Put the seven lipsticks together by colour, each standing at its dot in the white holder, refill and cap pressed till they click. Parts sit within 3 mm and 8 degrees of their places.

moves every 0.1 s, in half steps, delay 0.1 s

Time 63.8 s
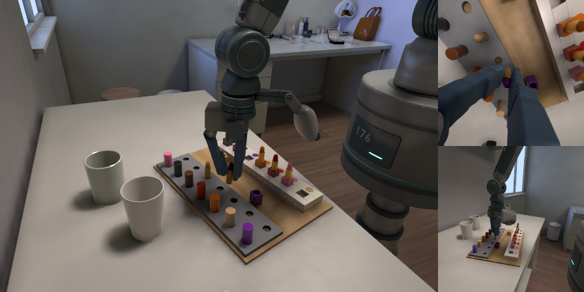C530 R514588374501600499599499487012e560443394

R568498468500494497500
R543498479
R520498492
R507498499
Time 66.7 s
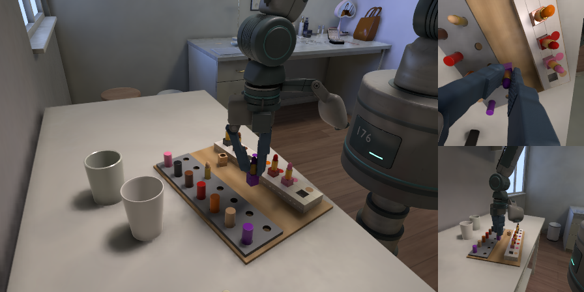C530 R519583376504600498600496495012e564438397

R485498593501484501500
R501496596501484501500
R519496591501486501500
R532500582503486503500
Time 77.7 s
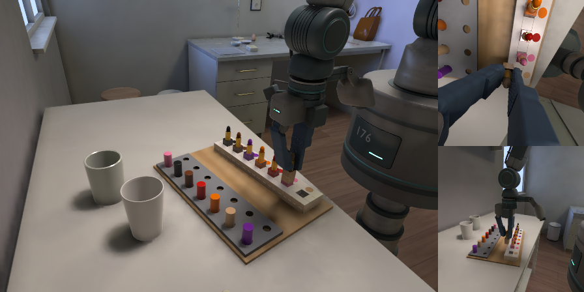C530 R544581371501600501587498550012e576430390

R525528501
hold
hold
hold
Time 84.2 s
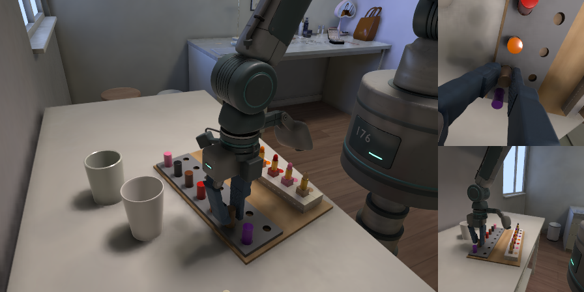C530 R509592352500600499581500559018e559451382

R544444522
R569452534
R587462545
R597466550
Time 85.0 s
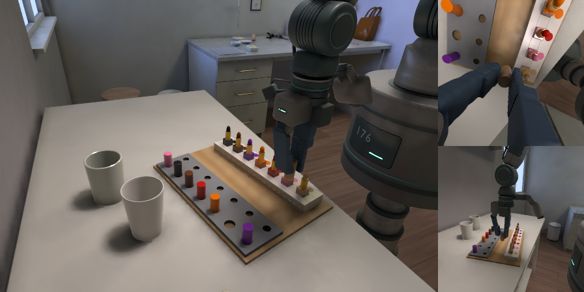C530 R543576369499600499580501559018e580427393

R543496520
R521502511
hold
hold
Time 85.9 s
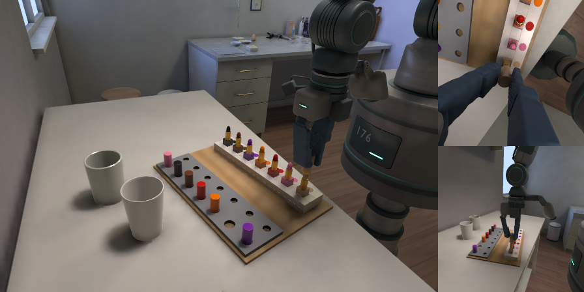C530 R548578372500600500581500559018e580427392

R501520501
R503524503
R501524501
R501524501
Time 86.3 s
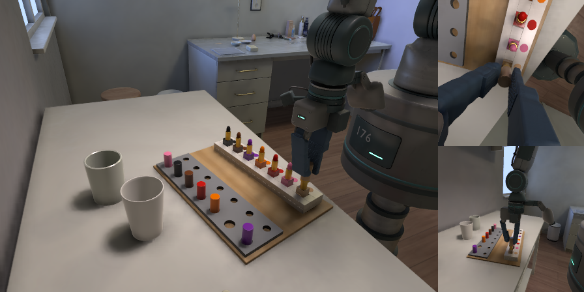C530 R548583372500600500581500559018e576431390

R501522501
R501522501
R501524501
R501532501
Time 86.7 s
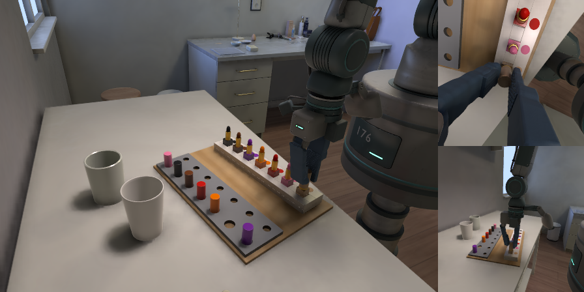C530 R548587372500600499580501559017e574433388

R501536501
R501540501
hold
R501534501
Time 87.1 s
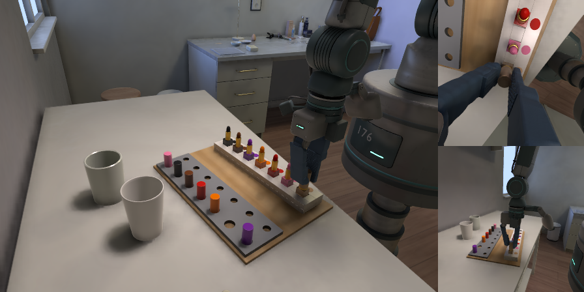C530 R548587372499600499580502559018e574433388

R501512501
R501490501
R501484501
R503484500
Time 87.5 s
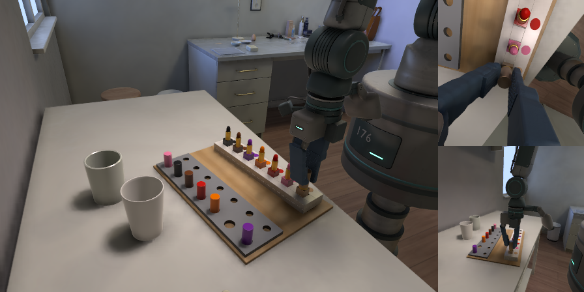C530 R548586372501600500580500559017e575432389

R504490502
hold
hold
hold
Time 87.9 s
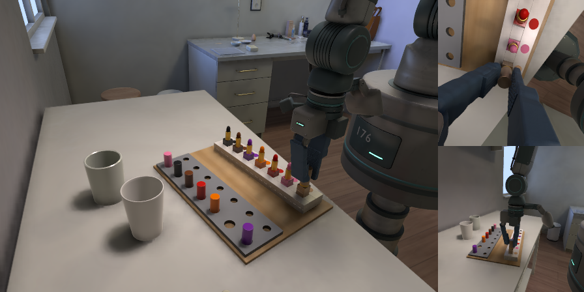C530 R548585372500600500581500559017e576431389

R501506501
R499512501
R499512501
R500506500500500500510
R501502501500500500507
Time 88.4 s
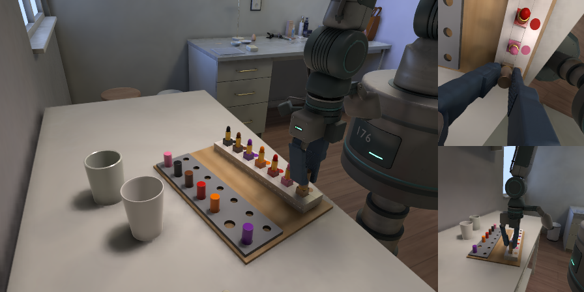C530 R548587372500600500580500559017e574433388

hold
hold
hold
hold
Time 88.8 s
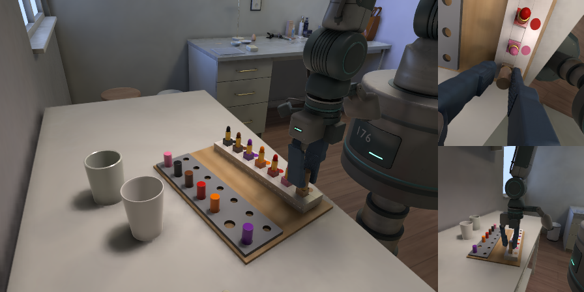C530 R548588372501600500580500559024e574433388

hold
hold
R503476503
R504456502
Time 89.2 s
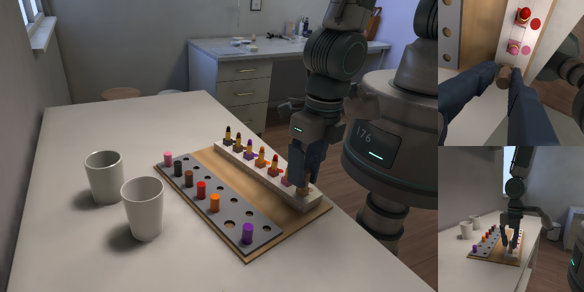C530 R548587372501600500580500559025e575432389

R504450502
R499458499
R482474486
R467490470
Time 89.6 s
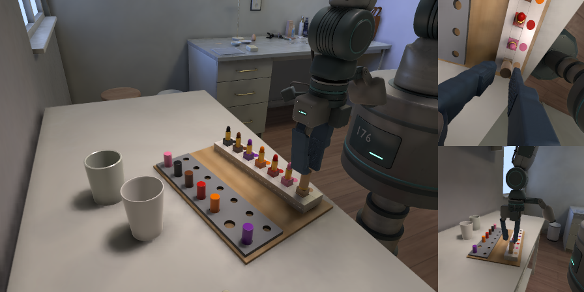C530 R548578371500600500580500559024e580427392

R447500451
R431502436
R422508430
R422516430
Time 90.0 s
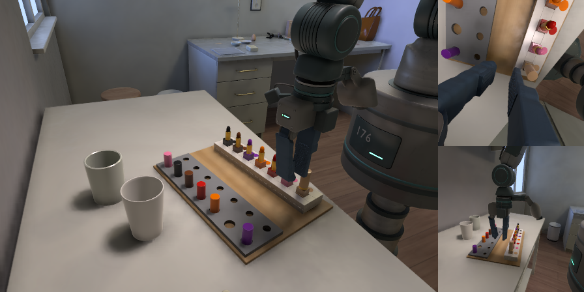C530 R535578360501600500580499559024e575434386

R427532432
R431544436
R448540452
R469526472
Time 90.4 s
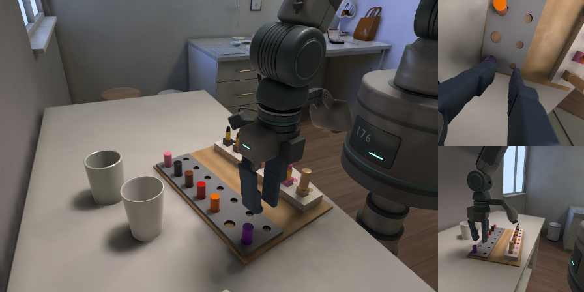C530 R520586345501600501580499559025e566447378

R486510488
hold
hold
R503498503
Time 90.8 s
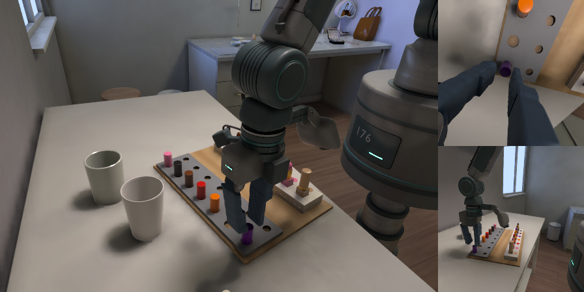C530 R517588343501600500580499559024e564449377

hold
hold
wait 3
R501506504
R501518504
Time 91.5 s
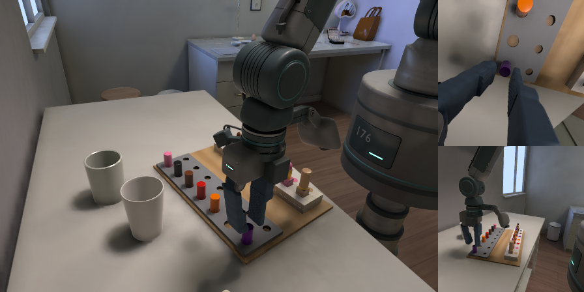C530 R517589343501600500580500559024e564449376

R500526503
R500526500
R501522501
R501514501
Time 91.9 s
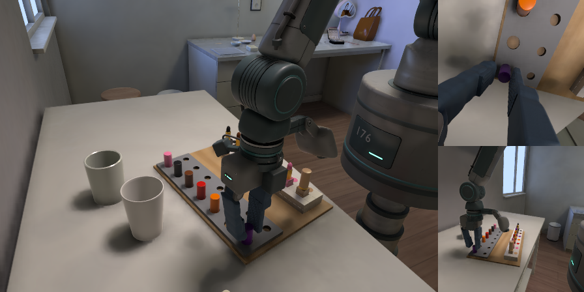C530 R517594343501600500580500559024e562453375

R501506501499500501500
hold
hold
R501498501500500500475
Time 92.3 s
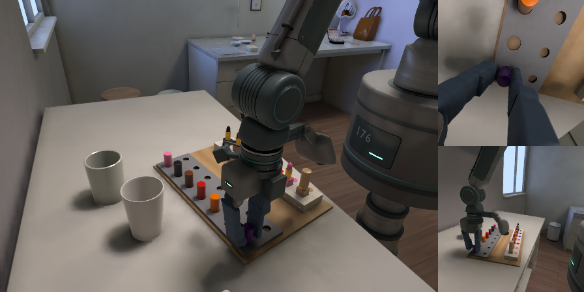C530 R517596343500600499580500559024e562454375

hold
hold
hold
hold
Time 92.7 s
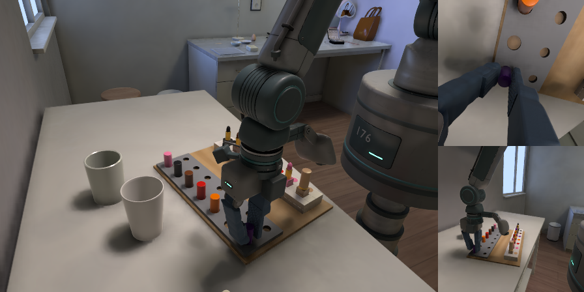C530 R517596343500600499580500559018e562454375

hold
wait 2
R501478504
R501460507
R503450524
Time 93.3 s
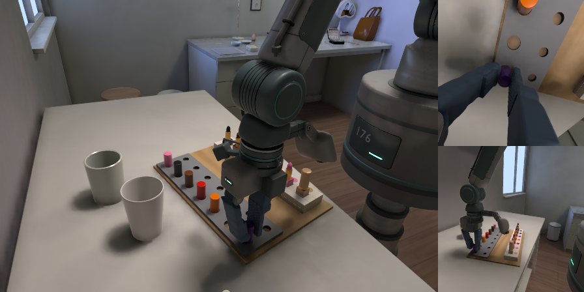C530 R517592343500600499580500559018e563451376

R506452546
R508458574
R510464594
R511466604
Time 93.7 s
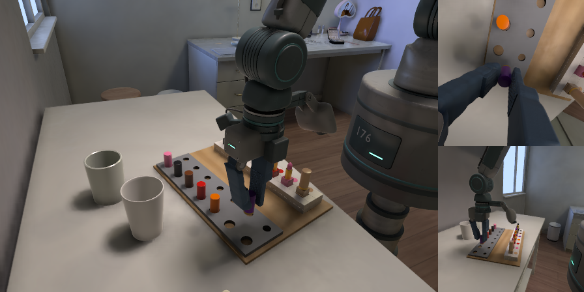C530 R518584357500600499580501559018e566441386

R512466605
R512466605
R514468607
R514468607
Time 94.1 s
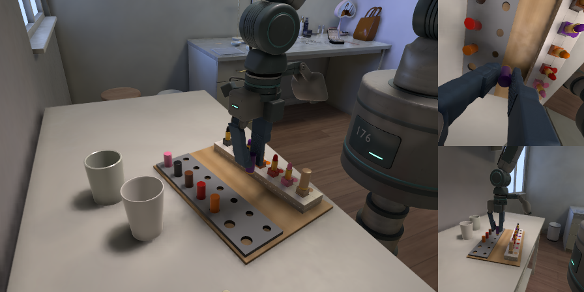C530 R520577379500600498580501559018e569433399

R512470605503500500500
R513480600
R511492593
R508506568
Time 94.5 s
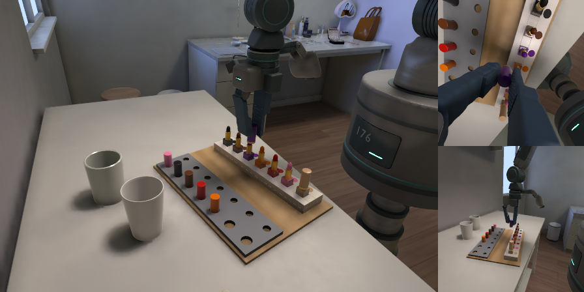C530 R522573400500600499580501560018e572428412

R507516543
R503512519
R503504506
hold
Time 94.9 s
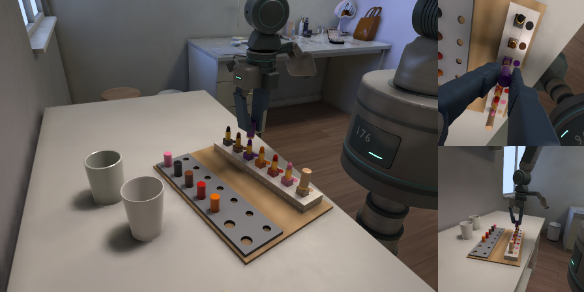C530 R523576406500600499580500559018e570429414

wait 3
R501496499
hold
R501498499
hold
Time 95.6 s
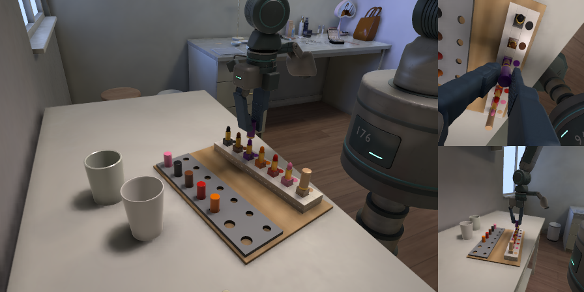C530 R523576406500600500580500559018e570428414

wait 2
R501506499
R501514499
R501520501
R501520501
